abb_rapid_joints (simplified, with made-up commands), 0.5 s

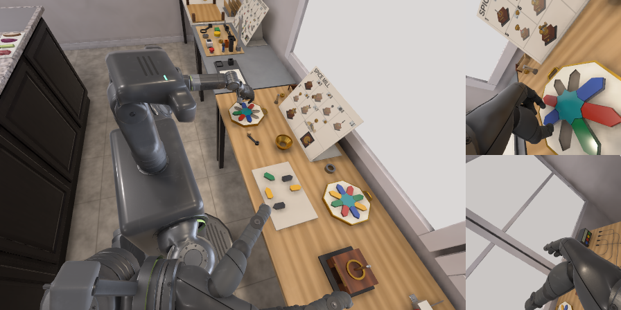R joints 82 131 21 144 110 -82 153, 142 -295 1437, 97 26 3, 26 -97 -2, 96, tips 15 -12 123, 21 106 124, 4 106 125, -13 107 122, -28 104 102. L joints 38 67 -41 80 55 -48 0, 520 536 873, 3 28 -96, -99 12 0, 20, tips 15 -23 124, 15 -71 125, 7 -43 73, -10 -40 63, -21 -38 57. Torso joints 321. Base. Camera 41 -303 1695, 27 51 -82, 92 -38 6
T_ROB_R: MoveAbsJ [82.0,131.0,21.0,143.6,110.0,-81.9,152.5], v10, fine, tool0;
T_ROB_R: g_MoveTo 96.0;
T_ROB_R: Set_thumb [14.9,-12.0,123.1];
T_ROB_R: Set_index [21.1,105.6,124.2];
T_ROB_R: Set_middle [3.9,106.3,125.3];
T_ROB_R: Set_ring [-12.5,106.7,121.6];
T_ROB_R: Set_little [-28.2,104.4,102.2];
T_ROB_L: MoveAbsJ [37.5,66.7,-40.5,80.4,55.5,-48.1,0.3], v10, fine, tool0;
T_ROB_L: g_MoveTo 19.6;
T_ROB_L: Set_thumb [14.6,-22.7,124.3];
T_ROB_L: Set_index [15.0,-71.3,125.4];
T_ROB_L: Set_middle [6.7,-43.3,72.6];
T_ROB_L: Set_ring [-9.9,-40.2,62.6];
T_ROB_L: Set_little [-21.2,-38.3,56.8];
Set_torso [320.8];
Set_base [0.0,0.0,0.0];

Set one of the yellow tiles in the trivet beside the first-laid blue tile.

T_ROB_L: MoveAbsJ [41.7,60.4,-39.6,96.7,41.5,-70.3,35.6], v300, fine, tool0;
T_ROB_L: g_MoveTo 19.4;
T_ROB_L: Set_thumb [14.7,-22.5,124.3];
T_ROB_L: Set_index [15.0,-71.1,125.4];
T_ROB_L: Set_middle [5.7,-43.3,74.6];
T_ROB_L: Set_ring [-9.9,-40.2,65.2];
T_ROB_L: Set_little [-20.7,-38.6,58.6];
Set_base [0.1,0.1,0.0];
